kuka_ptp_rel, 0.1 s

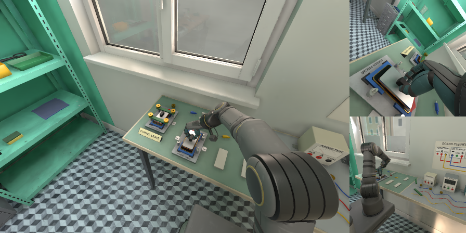R joints -47 21 -21 101 53 54 -94, 401 300 55, 0 0 -100, -2 100 0, 10, tips 12 26 105, 17 49 105, 3 49 105. Torso joints 441. Base. Head 26 45. Camera 12 195 593, 63 31 -71, 44 -90 0

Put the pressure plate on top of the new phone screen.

GRIP(0.0)
